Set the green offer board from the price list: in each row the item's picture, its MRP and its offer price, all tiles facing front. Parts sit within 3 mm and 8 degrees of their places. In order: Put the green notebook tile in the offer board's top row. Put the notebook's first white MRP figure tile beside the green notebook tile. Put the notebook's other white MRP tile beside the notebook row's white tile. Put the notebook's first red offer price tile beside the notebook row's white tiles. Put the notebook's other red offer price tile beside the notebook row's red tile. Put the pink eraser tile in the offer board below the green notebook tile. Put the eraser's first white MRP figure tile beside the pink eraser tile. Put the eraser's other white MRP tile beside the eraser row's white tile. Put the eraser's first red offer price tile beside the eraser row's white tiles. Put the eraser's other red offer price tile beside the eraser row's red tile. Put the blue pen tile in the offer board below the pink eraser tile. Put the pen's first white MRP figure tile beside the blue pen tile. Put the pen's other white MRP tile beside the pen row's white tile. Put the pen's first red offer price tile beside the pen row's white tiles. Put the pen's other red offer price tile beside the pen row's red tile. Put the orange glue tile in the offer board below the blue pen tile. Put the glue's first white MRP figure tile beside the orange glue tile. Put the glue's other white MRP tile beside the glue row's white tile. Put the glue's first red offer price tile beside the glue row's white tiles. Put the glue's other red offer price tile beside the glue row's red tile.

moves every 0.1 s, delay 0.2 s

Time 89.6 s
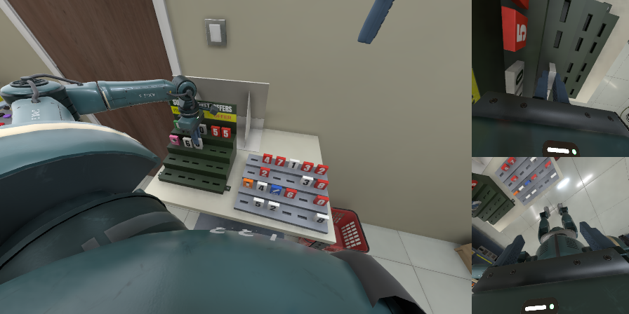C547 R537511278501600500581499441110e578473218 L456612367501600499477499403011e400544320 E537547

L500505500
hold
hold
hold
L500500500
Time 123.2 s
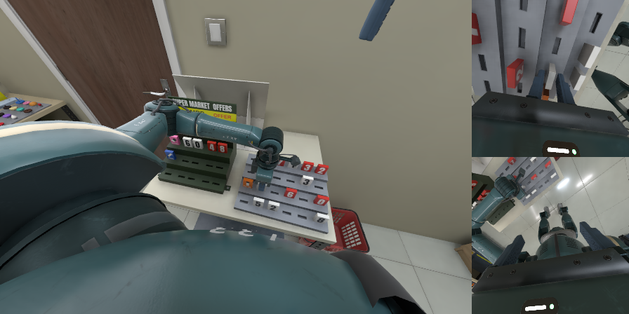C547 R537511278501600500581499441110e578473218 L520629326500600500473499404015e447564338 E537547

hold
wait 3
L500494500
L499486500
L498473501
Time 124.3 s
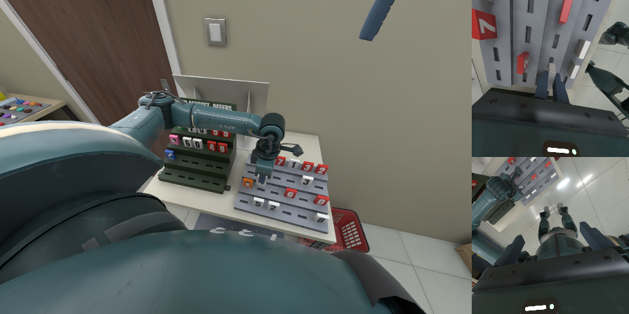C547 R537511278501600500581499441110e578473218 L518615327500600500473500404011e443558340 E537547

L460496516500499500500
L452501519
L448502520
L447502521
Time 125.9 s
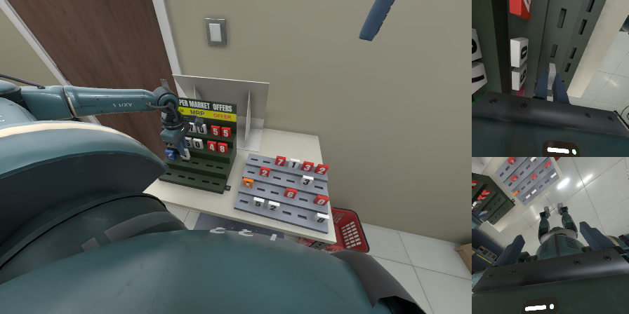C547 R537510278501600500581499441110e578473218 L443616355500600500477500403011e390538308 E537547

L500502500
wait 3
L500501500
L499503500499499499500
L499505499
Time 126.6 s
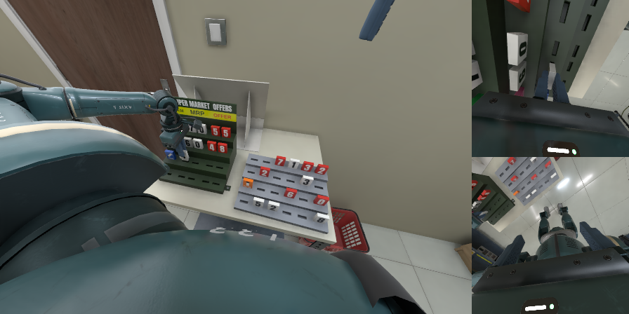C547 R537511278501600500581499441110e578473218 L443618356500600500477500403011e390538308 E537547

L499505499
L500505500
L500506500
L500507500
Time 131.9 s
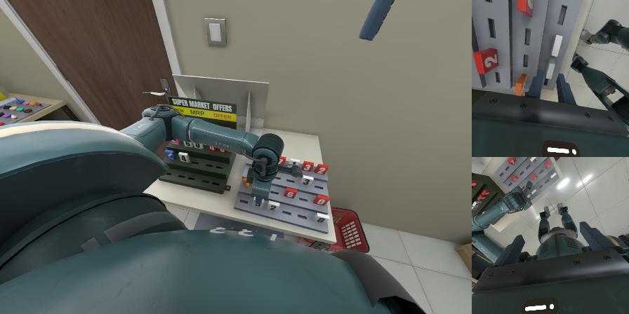C547 R537510278501600500581499441110e578473218 L516625312500600499473499404027e445569337 E537547

L500513500
L500508500
hold
hold
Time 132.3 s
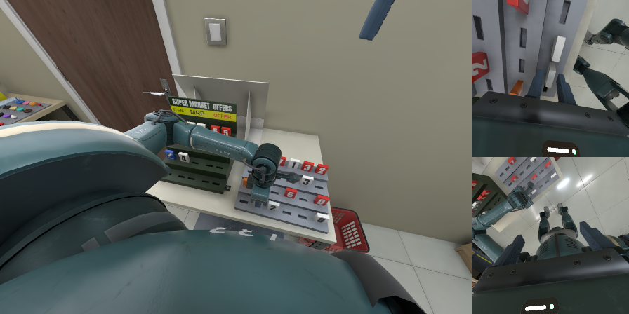C547 R537510278501600500581499441110e578473218 L516632312500600499473499404027e445571336 E537547

L500500500500500500473
hold
hold
hold
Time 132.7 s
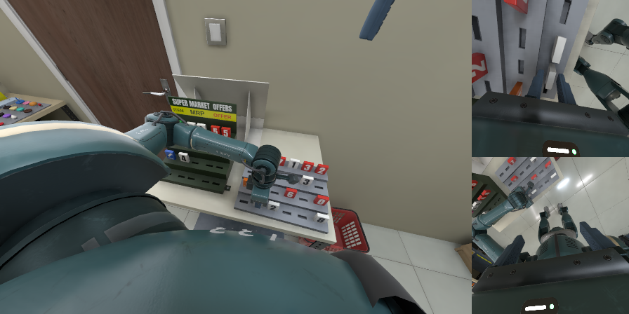C547 R537510278501600500581499441110e578473218 L516632312500600499473499404019e445571336 E537547

hold
hold
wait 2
L500494500
L499488500
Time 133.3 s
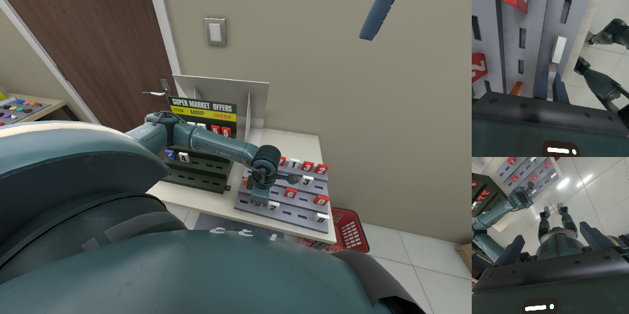C547 R537510278501600500581499441110e578473218 L516632312500600499473499404011e445571336 E537547

L494484504
L486484509
L475485517e471481501
L465486524501499500500
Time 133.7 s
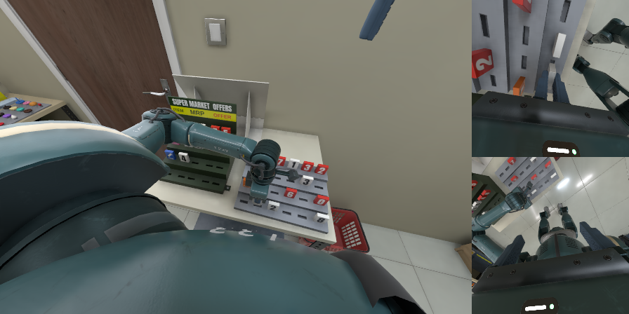C547 R537510278501600500581499441110e577473218 L513626314500600499473499404011e441568336 E537547

L458488528
L457490529
L456490530500499501500
L456490530
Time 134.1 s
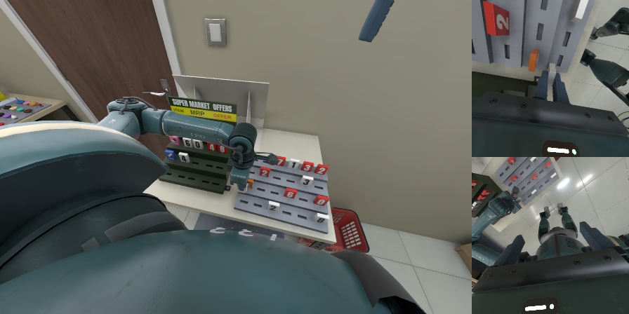C547 R537511278501600500581499441110e578473218 L497621325501600500474500403011e422559333 E537547

L455490530
L456490530500499500500
L456490530
L456490530500499501500
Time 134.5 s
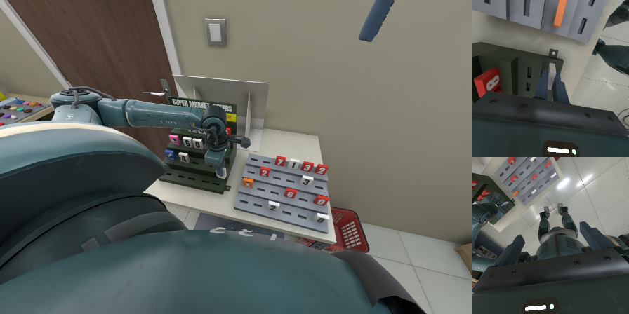C547 R537511278501600500581499441110e578473218 L478617337500600500475500403011e405549324 E537547

L458492529500499501500
L462495526
L469501521501499500500
L477507515
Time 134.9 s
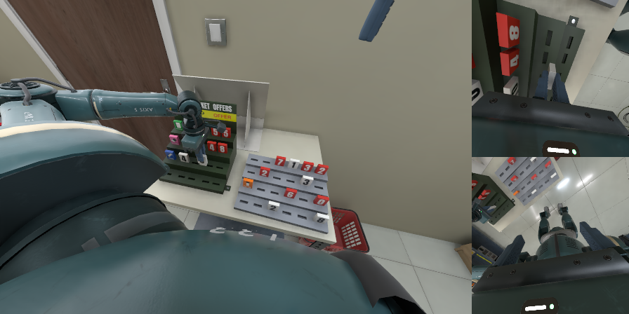C547 R537511278501600500581499441110e578473218 L460613349500600499477499403011e395542315 E537547

L488511508
L496510503
L500506501
L500502500
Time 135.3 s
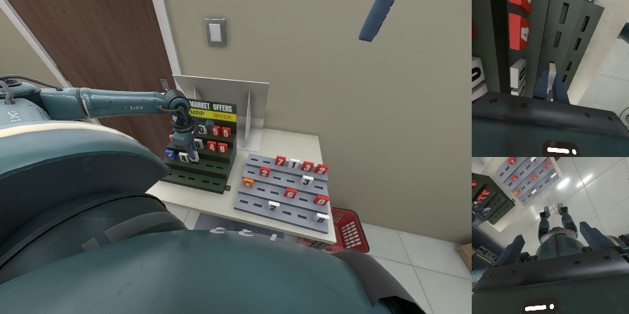C547 R537511278501600500581499441110e578473218 L454617353500600500477500403011e394541313 E537547

hold
hold
hold
L500501500499500500500
L499503500
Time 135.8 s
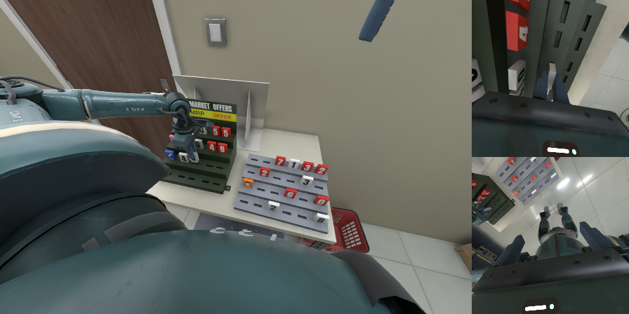C547 R537511278501600500581499441110e578473218 L453618353500600500477500403011e394541313 E537547

L499504500499500499500
L499505500
L500506500
L500506500
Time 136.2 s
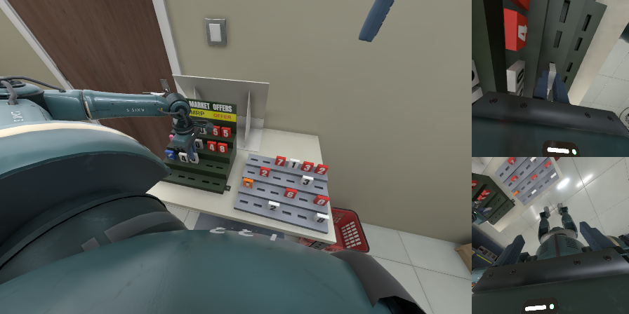C547 R537511278501600500581499441110e578473218 L453619353501600499477499403011e394541313 E537547

L500507500
L500506500
L500504500
L500502500
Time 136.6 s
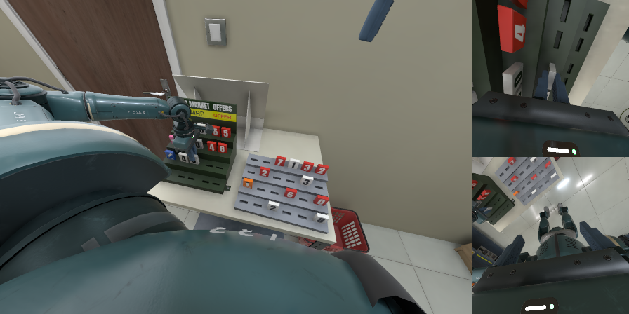C547 R537511278501600500581499441110e578473218 L453622353501600499477499403011e394542313 E537547

hold
hold
L500500500
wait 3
L500500500500500500513
hold
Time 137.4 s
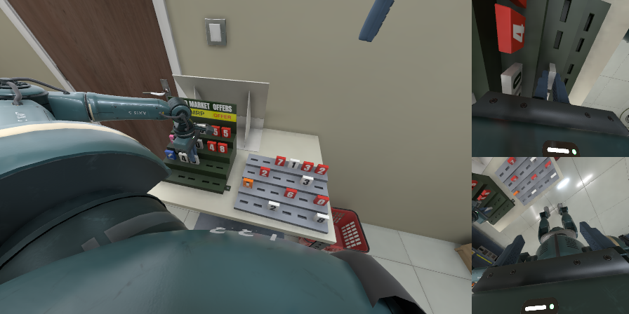C547 R537511278501600500581499441110e578473218 L453622353501600499477499403011e394542313 E537547

hold
hold
L500499500
L500494500
L502488500
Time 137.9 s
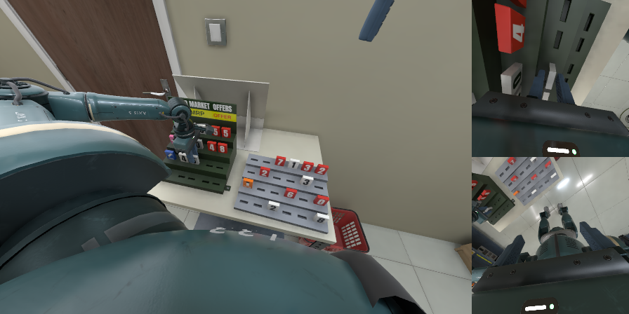C547 R537511278501600500581499441110e578473218 L453622353501600499477499403024e394542313 E537547

L508482498
L517481495500500500503
L531485490
L543490487500501500500
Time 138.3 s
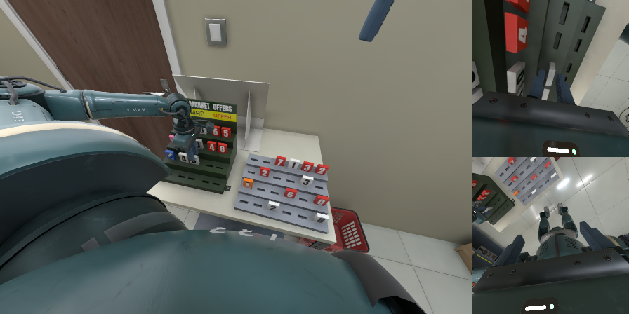C547 R537511278501600500581499441110e578473218 L456616352501600499477499403024e394542314 E537547

L550495486
L553497485
L553498486
L553498487
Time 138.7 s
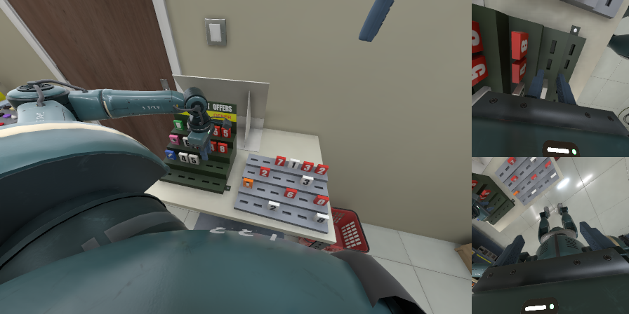C547 R537511278501600500581499441110e578473218 L474612347501600499476499403027e405549324 E537547

L553498488500501500500e547515524
L554498490e551511522
L554498493e552511518
L555498495
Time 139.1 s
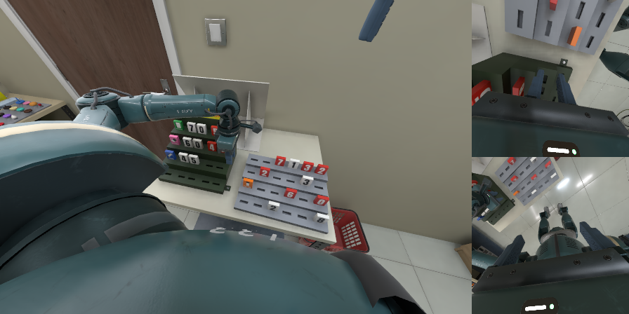C547 R537511278501600500581499441110e578473218 L497611342500600499476499403027e425556335 E537547

L555498497500501500500
L554498499
L554498501
L555497504
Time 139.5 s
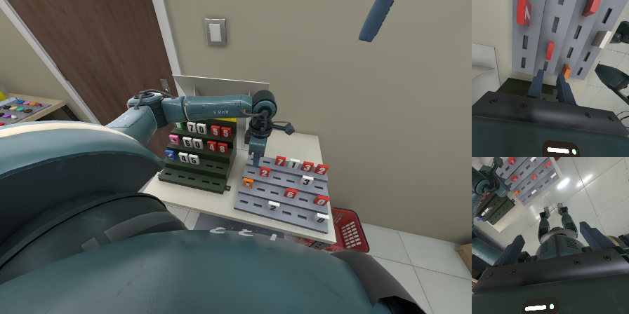C547 R537511278501600500581499441110e578473218 L520611341500600499475499403027e448560340 E537547

L554498505500501499500
L554498506
L552499505
L549500505
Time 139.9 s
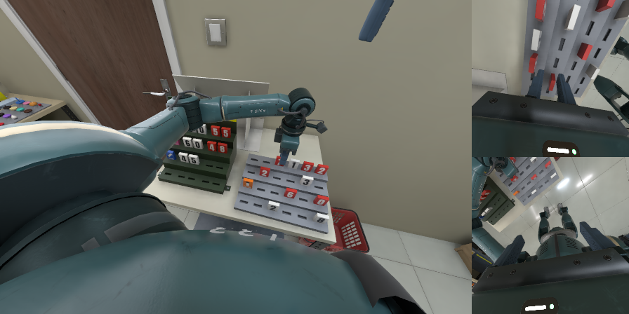C547 R537511278501600500581499441110e578473218 L544610343500600499474499403027e472560338 E537547

L540503505500501500500
L530506504
L517508503
L507508502
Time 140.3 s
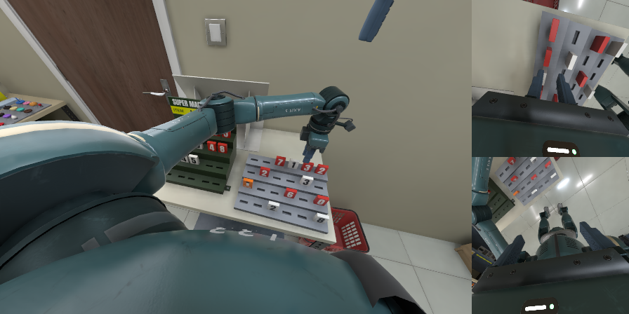C547 R537511278501600500581499441110e578473218 L563610345499600499473499404027e490557332 E537547

hold
hold
hold
hold
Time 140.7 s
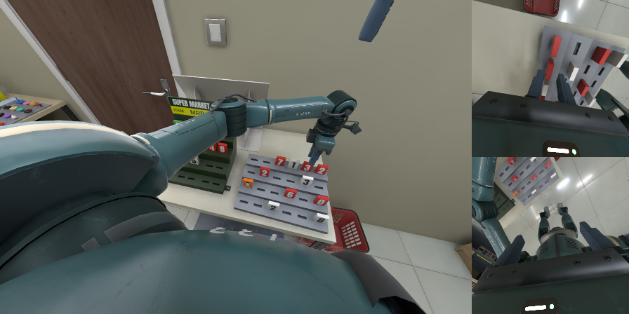C547 R537511278501600500581499441110e578473218 L566613345500600499473499404027e492558330 E537547

hold
L500508501
L500515501501500500500
L500519500
L500518500
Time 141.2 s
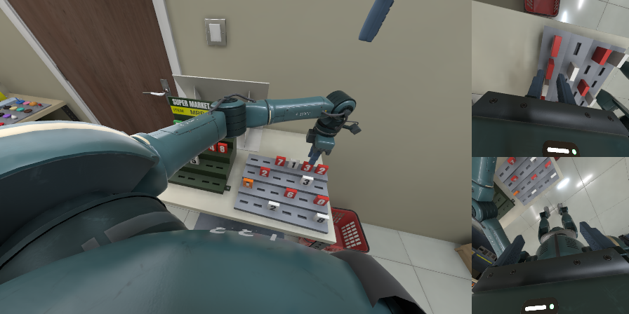C547 R537511278501600500581499441110e578473218 L566615346500600500473500404027e492559330 E537547

L500513500
L501508500
hold
L500501500
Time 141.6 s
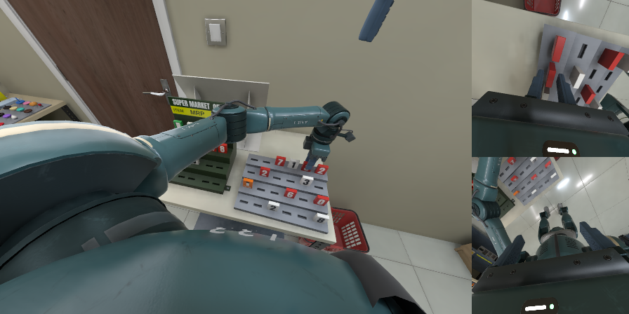C547 R537511278501600500581499441110e578473218 L566621346500600500473500404027e493562329 E537547

hold
L500500500500500500473
hold
hold
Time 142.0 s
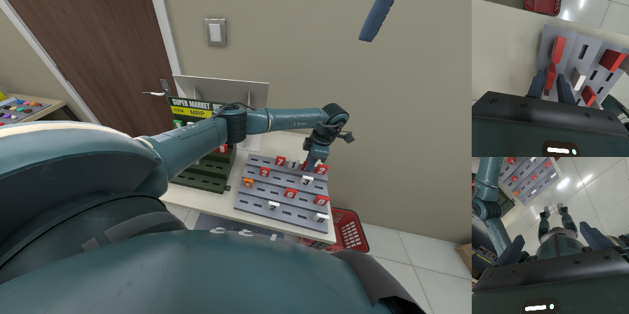C547 R537511278501600500581499441110e578473218 L566622346500600500473500404026e493562329 E537547

hold
hold
hold
hold
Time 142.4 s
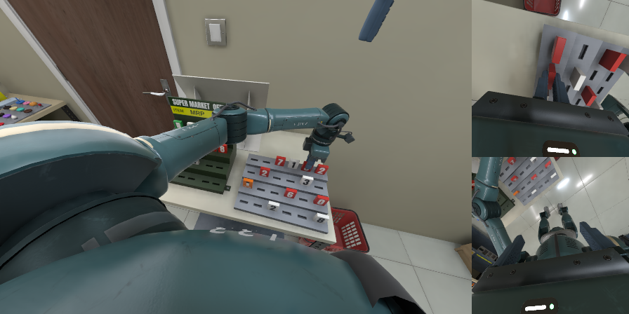C547 R537511278501600500581499441110e578473218 L566622346500600500473500404011e493562329 E537547

hold
L500494500
L499486500
L498473500
L495465500500499500500
L488466501
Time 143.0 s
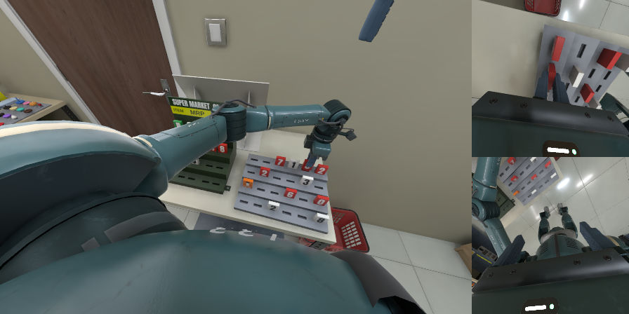C547 R537511278501600500581499441110e578473218 L566618346500600500473500404011e492561330 E537547

L480474502
L469486503
L459496503
L451501503
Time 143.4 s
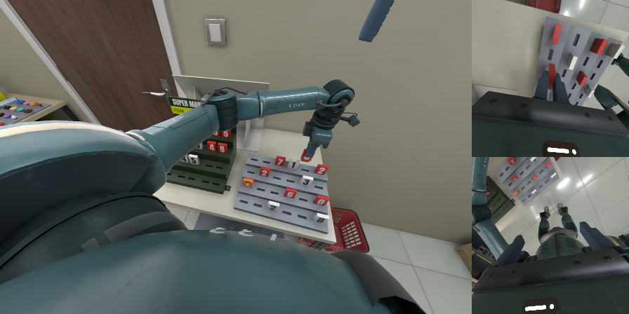C547 R537511278501600500581499441110e578473218 L557604346500600501474501403011e483555336 E537547

L446502503499499500500
L444503503
L444504503
L444503503500499501500
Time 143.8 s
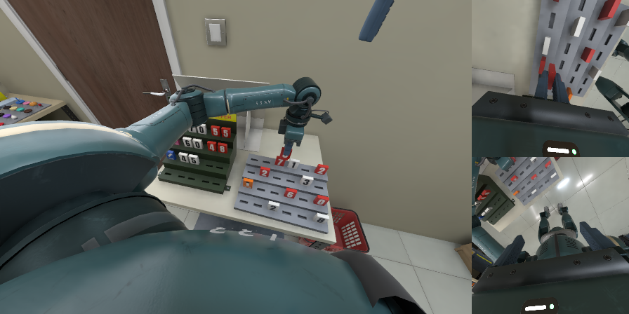C547 R537511278501600500581499441110e578473218 L535605347501600500475501403011e460557340 E537547

L444503503
L444503503
L444504503
L445503503
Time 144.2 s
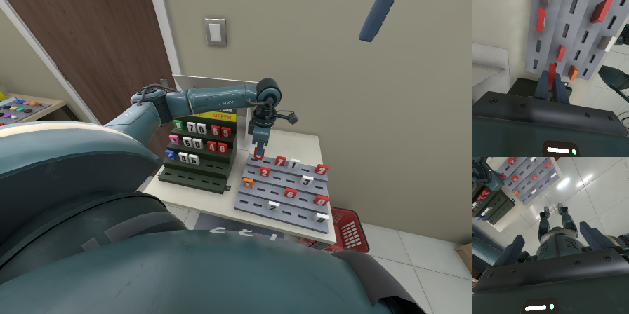C547 R537511278501600500581500441110e578473218 L511606348500600500476500403011e437556339 E537547

L445503503500499500500
L445503504
L446503503
L452505502
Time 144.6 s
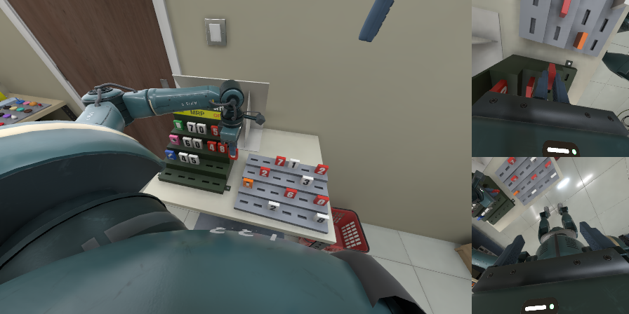C547 R537511278501600500581499441110e578473218 L488608349501600500477501403011e414552330 E537547

L460508502
L472515502
L483521501500499501500
L492519501
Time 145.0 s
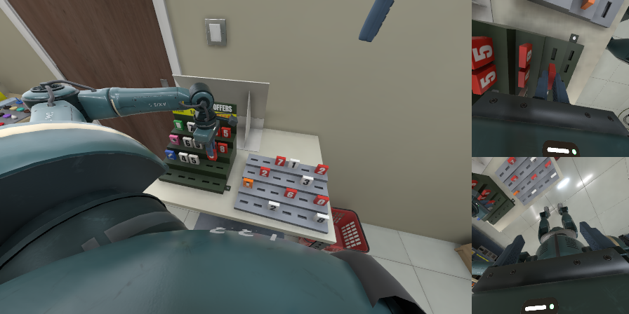C547 R537511278501600500581499441110e578473218 L471611349501600500477500403011e401547321 E537547

L498513501
L500507500
hold
hold
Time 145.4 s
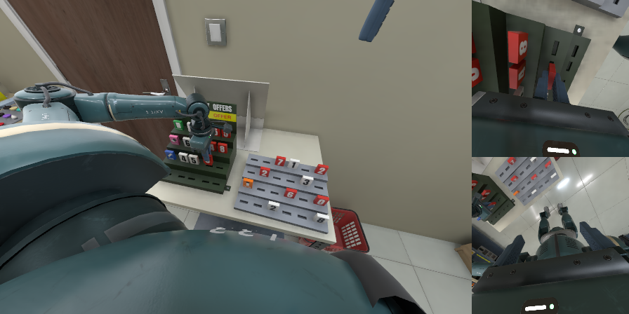C547 R537511278501600500581499441110e578473218 L469618349500600500477500403011e401547320 E537547

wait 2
L500501500499500500500
L500502500
L500504500499501500500
L500505500
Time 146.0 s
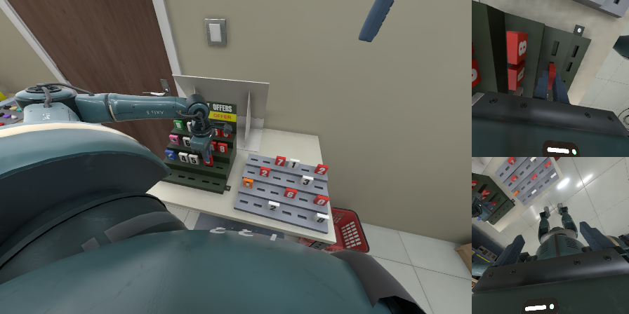C547 R537511278501600500581499441110e578473218 L469618349500600499477499403011e401548320 E537547

L500506500
L500506500
L500507500
L500507500
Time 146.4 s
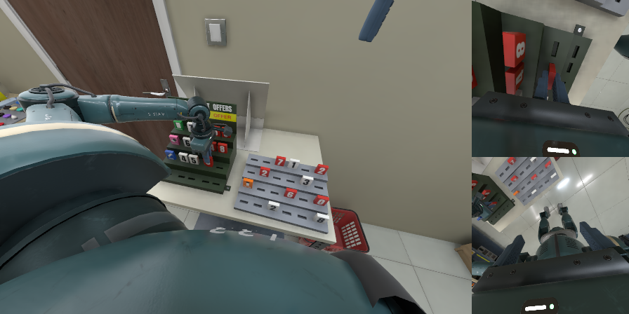C547 R537511278501600500581499441110e578473218 L469620349500600499477499403011e401548321 E537547

L500505500
hold
hold
hold
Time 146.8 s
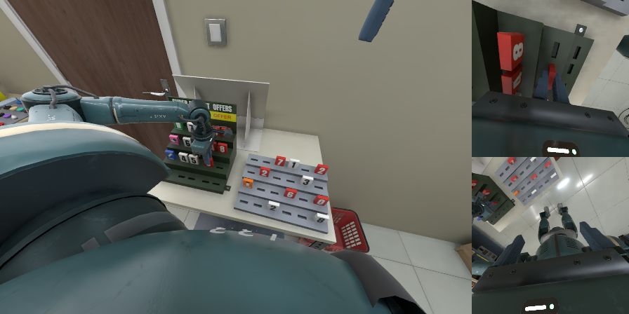C547 R537511278501600500581499441110e578473218 L469622350500600499477499403011e402549321 E537547

L500500500
hold
hold
hold
L500500500500500500513
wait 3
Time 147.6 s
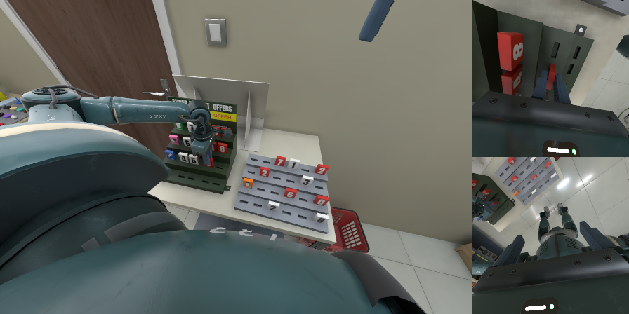C547 R537511278501600500581499441110e578473218 L469622349500600499477499403023e402549321 E537547

L500498500
L500493500
L503487500
L509482499
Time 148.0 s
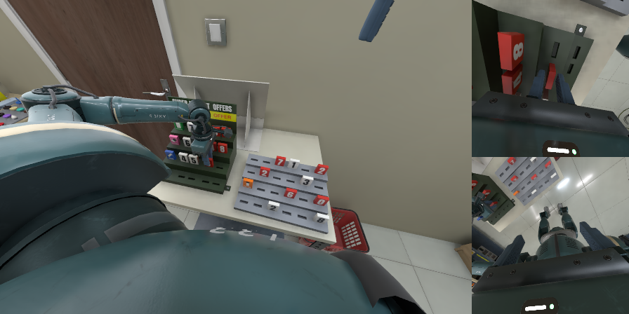C547 R537511278501600500581499441110e578473218 L469621349500600499477499403024e401548321 E537547

L520482497500500499503
L534487494
L545492492500501500500
L552496491
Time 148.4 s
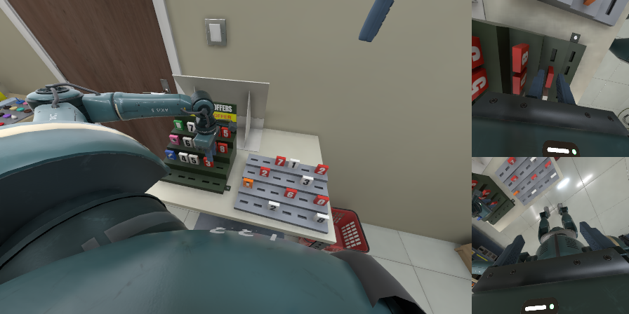C547 R537511278501600500581499441110e578473218 L477614348501600499477499403027e406550324 E537547

L554499491
L555500491500501500500
L554499491
L552500491500501500500
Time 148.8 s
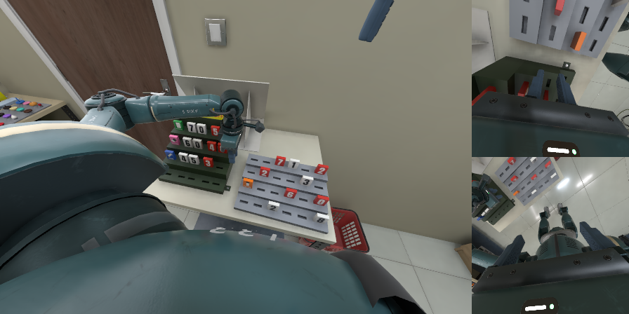C547 R537511278501600500581499441110e578473218 L500613345500600499475499403027e425558334 E537547

L548501492501501500500e546507509
L539504493e538503506
L529506495e527505502
L516508497e515505500
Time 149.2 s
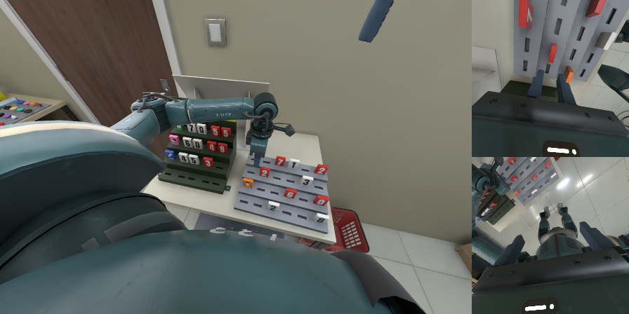C547 R537511278501600500581499441110e578473218 L520614342500600500474500403027e445562339 E537547

L506507499
L501504500500501500500
hold
hold
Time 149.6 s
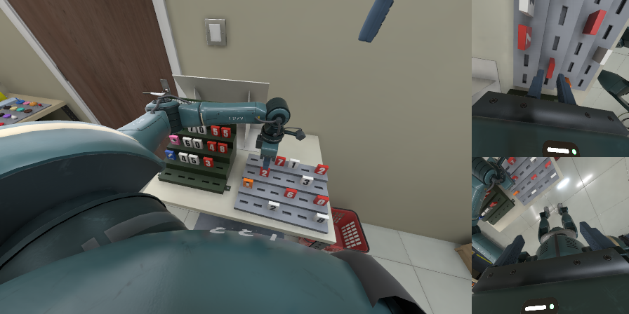C547 R537511278501600500581499441110e578473218 L524616341500600500473500404027e449563339 E537547

hold
L500500500
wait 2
L500508500
L501516500
L501520500
